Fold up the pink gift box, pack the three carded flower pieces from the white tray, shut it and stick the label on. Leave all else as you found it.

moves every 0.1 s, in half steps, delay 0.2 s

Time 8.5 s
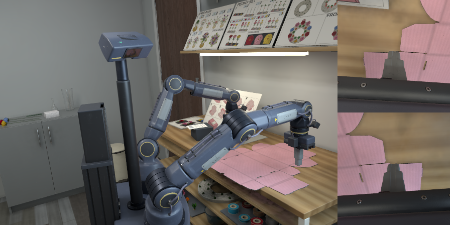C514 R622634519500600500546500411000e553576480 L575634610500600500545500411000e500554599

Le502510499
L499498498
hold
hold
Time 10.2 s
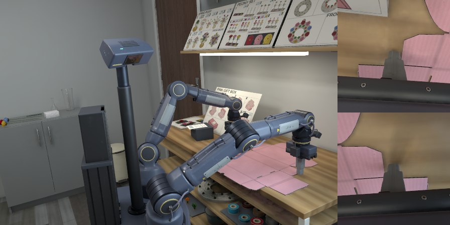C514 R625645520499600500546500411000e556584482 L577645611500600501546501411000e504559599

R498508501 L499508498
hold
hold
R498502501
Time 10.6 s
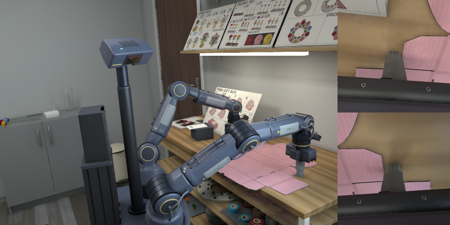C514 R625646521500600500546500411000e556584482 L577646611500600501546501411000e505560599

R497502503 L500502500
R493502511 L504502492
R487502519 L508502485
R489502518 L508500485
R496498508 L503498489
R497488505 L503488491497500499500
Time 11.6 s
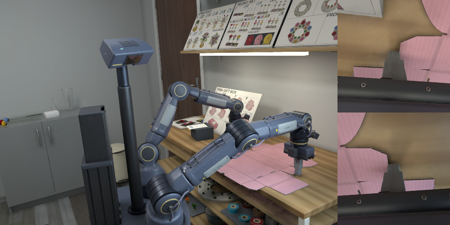C514 R624643523500600499546499411000e555583484 L579643609499600501547501412000e505559598

R508504480 L487502517
R510526478500500500500 L487524519
R503534489 L492536509
R499528498 L498530501
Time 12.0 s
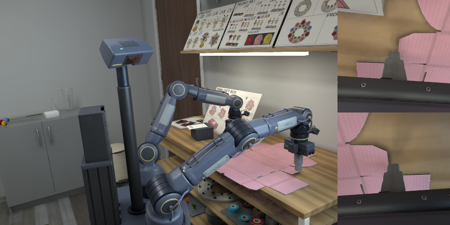C514 R625642521500600500547500412000e556584484 L577642611500600500547500412000e504559599

R496514501 L501514496
R492504509 L503504491
R490502514 L505500484
R492498513 L507498483
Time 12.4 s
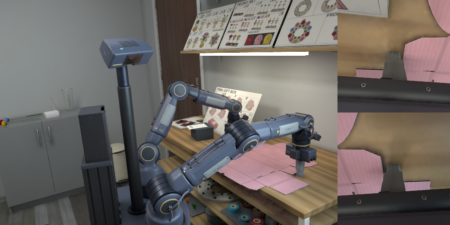C514 R625646521500600500546500411000e556584483 L578646611500600500547500412000e505560599

R494492508 L503492491
R494478506 L502478493
R492466509 L504466488
R489460516 L508460480
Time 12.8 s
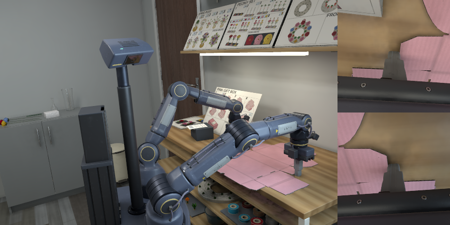C514 R624645523500600499546499411000e556583484 L579644609499600501547501412000e505560599

R484460528 L513460470
R476464544 L521464455
R468476557 L529476442
R460496570 L537494427
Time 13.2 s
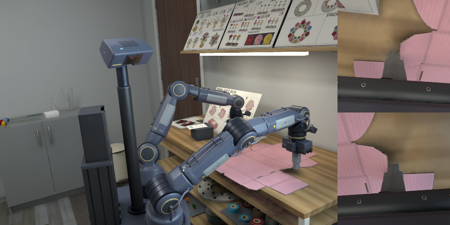C514 R621636527500600499546499411000e554582488 L581636605499600501547501412000e505559596

R462512571 L541512426
R466520562 L533522434
R468534550 L524536446
R479540532 L516542465
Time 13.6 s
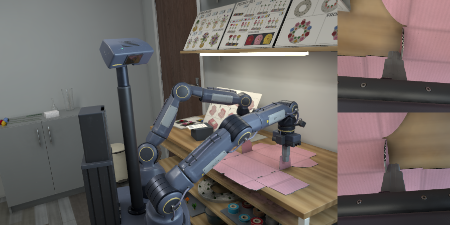C514 R615636540500600499547500412000e552581494 L588636592499600500547501412000e512561590

R489536518 L508536480
R494522508 L503520491
R496502499 L499500498
R496472495 L494472500
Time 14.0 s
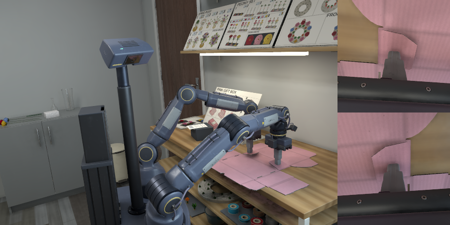C514 R611644547500600500546500411000e552581496 L591644586500600500547501412000e516564588

R495440485 L485440505
R489420455 L458420514
R479426429e479452437 L429428521
R460464410 L404464515
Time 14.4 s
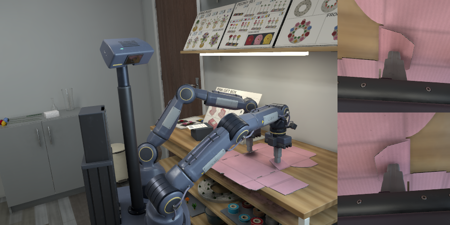C514 R611636545500600500547500412000e549577493 L589636586500600500547500412000e510560589

R441502404 L387502503
R431522400 L381522497
R429524401 L377524498
R428526397 L375526499
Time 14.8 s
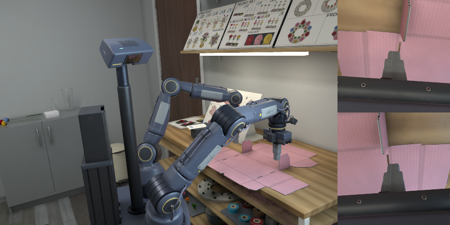C514 R599632523500600500547500412000e540564473 L565632589500600500547500412000e489551594

R429526399 L377526498
R438522413 L394522497
R453516433 L417516498
R472510461 L451510499
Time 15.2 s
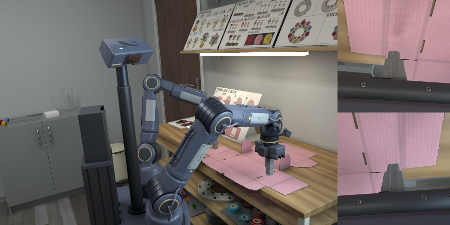C514 R585637503500600500547500412000e525556457 L540637589501600500547500412000e468548600

hold
L498500501
hold
R497498499
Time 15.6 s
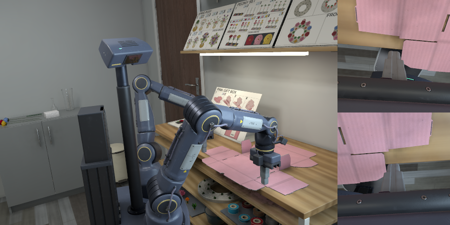C514 R581639498500600500547500412000e521555455 L534639589500600500547500412000e463549601

hold
R497508499 L499508498
R496526499 L499526498
R496536499 L499536498
R496534499 L499534496
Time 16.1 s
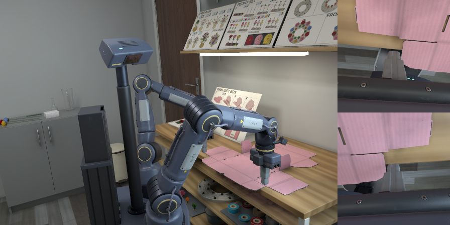C514 R581641498500600500547500412000e522555455 L534641589500600500547500412000e464549600

R496520506 L500522494
R490508514 L506508485
R489500516 L507502483
R493500511 L504500488
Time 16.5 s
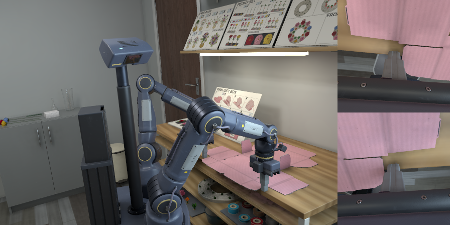C514 R581646498500600500546500411000e523556456 L534646588500600500547500412000e468548600

R496494506 L503494491
R496482506 L503482491
R495468510 L503470491
R492462515 L504462488
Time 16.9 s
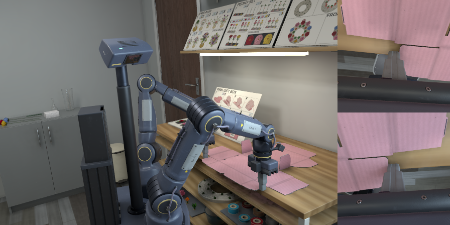C514 R580646499500600499546499411000e523555456 L535646586499600501547501412000e468548599

R494470508503500501500 L502470493
R503492491 L493490511
R510514478 L488512521
R507530483 L490530516
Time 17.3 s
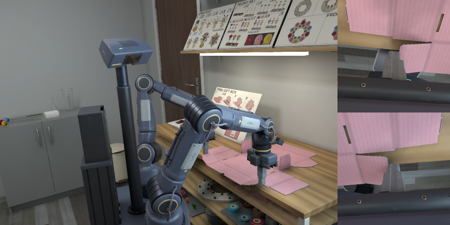C514 R579640500500600499546500411000e521555456 L535640586500600501547501411000e465549600

R502534493 L494536506
R500524500 L497524499
R496510506 L502510493
R491502511 L506502487
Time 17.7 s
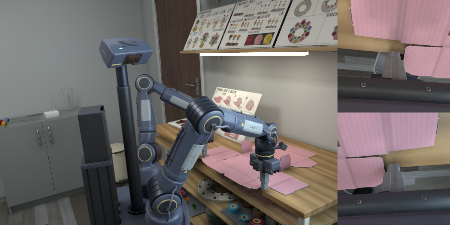C514 R581646498499600500546500411000e523556455 L534646588500600500547500412000e467549600

R490500514 L507500483
R493496511 L506496487
R496486506 L502488493
R494472508 L503474491
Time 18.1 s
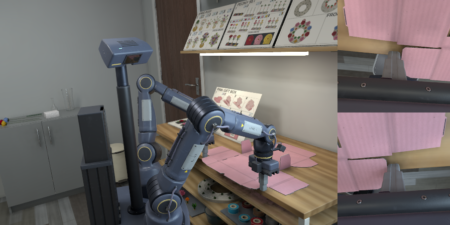C514 R580646499500600500546500411000e523556456 L535646587500600500547501412000e468548600

R492462513 L504462486
R486460521 L510458478
R480462534 L517462467
R473470547 L524470452
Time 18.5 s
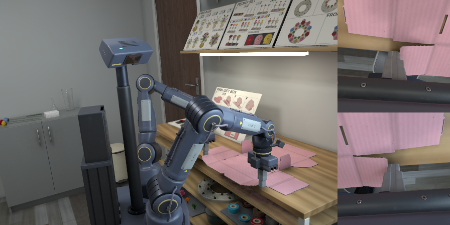C514 R579639501500600499546499411000e521554456 L536639584499600501547501412000e467548600

R468484561 L532482439
R462502576 L541502426
R464512569 L538514431
R465528560 L530528437
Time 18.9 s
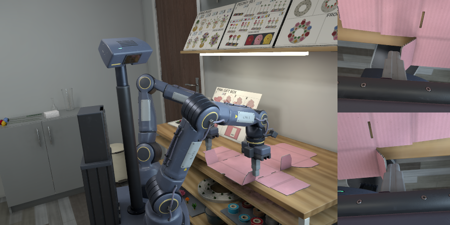C514 R574635511500600499546500411000e521554460 L541635575499600501547501412000e473548597

R472538543 L521538455
R482540529 L513542470
R490530514 L506534485
R496514506e510508499
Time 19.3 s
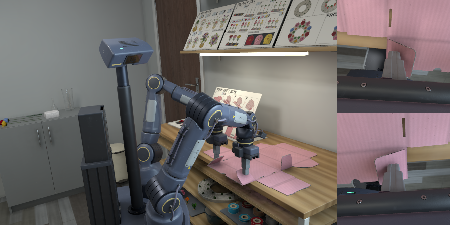C514 R568643523500600500546500411000e524555465 L547643563500600500547501412000e484549591

R500490500 L498490501
R503460497 L498460507
R518432486 L497430524
R542422469 L497420554
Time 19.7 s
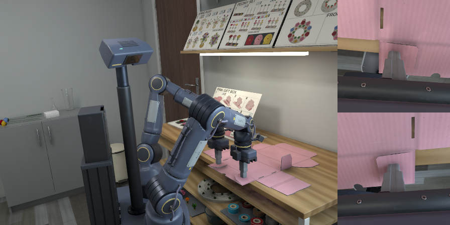C514 R568641523500600500546500411000e524555464 L548641563500600500547500412000e483549592

R568438450 L496438583
R584480436 L493480607
R594514427 L493512618
R597526424 L492524623
